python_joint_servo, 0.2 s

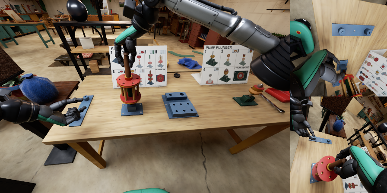R joints 114 25 -81 82 100 -70 0, 558 30 1077, -1 -1 -100, 52 85 -1, 17, tips 15 32 124, 24 63 125, 6 64 125, -10 41 58, -21 40 53. L joints 52 98 -53 130 -76 34 -23, 478 239 933, 68 -72 -14, 9 -11 99, 18, tips 15 -24 125, 15 -70 126, 6 -43 74, -10 -40 66, -22 -39 59. Torso joints 196. Base. Head -5 32. Camera 169 -8 1248, 73 -7 -68, -9 -100 2
right.servo_j([1.985, 0.441, -1.411, 1.427, 1.748, -1.216, 0.005])
right.gripper.move(0.017)
right.move_thumb(0.015, 0.032, 0.124)
right.move_index(0.024, 0.063, 0.125)
right.move_middle(0.006, 0.064, 0.125)
right.move_ring(-0.010, 0.041, 0.058)
right.move_little(-0.021, 0.040, 0.053)
left.servo_j([0.914, 1.717, -0.929, 2.269, -1.334, 0.596, -0.397])
left.gripper.move(0.018)
left.move_thumb(0.015, -0.024, 0.125)
left.move_index(0.015, -0.070, 0.126)
left.move_middle(0.006, -0.043, 0.074)
left.move_ring(-0.010, -0.040, 0.066)
left.move_little(-0.022, -0.039, 0.059)
torso.move(0.196)
base.move(0.000, 0.000, 0.000)
head.move(-0.087, 0.560)

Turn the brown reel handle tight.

right.servo_j([2.044, 0.455, -1.474, 1.514, 1.618, -1.199, 0.344])
right.gripper.move(0.002)
right.move_thumb(0.017, 0.054, 0.115)
right.move_index(0.022, 0.051, 0.121)
right.move_middle(0.006, 0.050, 0.119)
right.move_ring(-0.010, 0.041, 0.057)
left.servo_j([0.914, 1.718, -0.928, 2.270, -1.335, 0.596, -0.396])
left.move_index(0.015, -0.071, 0.126)
left.move_ring(-0.010, -0.041, 0.065)
left.move_little(-0.021, -0.039, 0.059)
head.move(-0.084, 0.558)
